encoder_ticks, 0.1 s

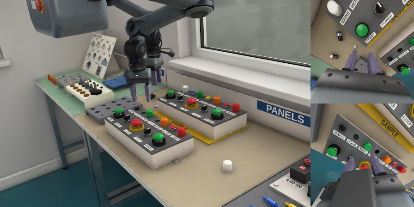R joints 75 0 -114 109 -72 -22 154, 245 30 153, 0 0 -100, 71 -70 0, 49. L joints 79 35 -112 103 -65 -15 -83, 413 173 152, 0 0 -100, -86 -50 0, 34. Torso joints 589. Base. Camera -312 -1019 601, 47 80 -37, 84 -54 -10
2897,2043,755,3283,1226,1797,3795,49,2951,2442,779,3215,1312,1883,1100,34,589,0,0,2048

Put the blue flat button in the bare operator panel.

2897,2043,755,3283,1226,1797,3795,49,2948,2445,782,3153,1324,1908,1068,38,589,0,0,2048
